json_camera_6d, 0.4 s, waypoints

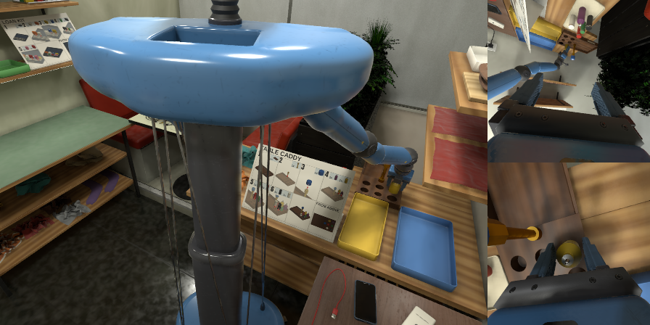R 728 109 1383, 19 60 78, 83 33 -45, 51. L 107 -285 1275, 82 54 17, 19 -55 81, 94. Base. Camera 915, 2 -83 -56
{"right": {"position": [0.728, 0.109, 1.383], "rotation": [0.529, -0.728, 0.437, 0.828, 0.330, -0.453], "gripper": 0.051}, "left": {"position": [0.107, -0.285, 1.275], "rotation": [-0.537, 0.636, 0.554, 0.190, -0.548, 0.814], "gripper": 0.094}, "base": [0.000, 0.000, 0.000]}

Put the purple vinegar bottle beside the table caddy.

{"right": {"position": [0.713, 0.054, 1.351], "rotation": [0.492, -0.721, 0.488, 0.857, 0.301, -0.418], "gripper": 0.054}, "left": {"position": [0.107, -0.285, 1.275], "rotation": [-0.537, 0.636, 0.554, 0.190, -0.549, 0.814], "gripper": 0.094}, "base": [0.000, 0.000, 0.000]}
